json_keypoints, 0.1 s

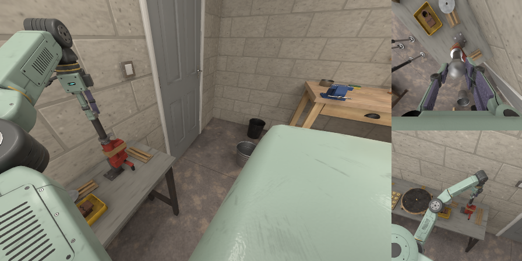R 805 -184 372, 0 0 -100, 91 -43 0, 36. Base. Camera 209 -70 609, 49 -65 -58, -80 -61 0
{"arm": {"points": [804.6, -184.2, 492.2, 779.6, -172.1, 372.2, 830.4, -196.0, 372.3]}, "base": [0.0, 0.0, 0.000]}

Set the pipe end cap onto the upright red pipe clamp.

{"arm": {"points": [803.7, -184.7, 490.3, 798.2, -176.7, 370.3, 810.0, -192.8, 370.3]}}
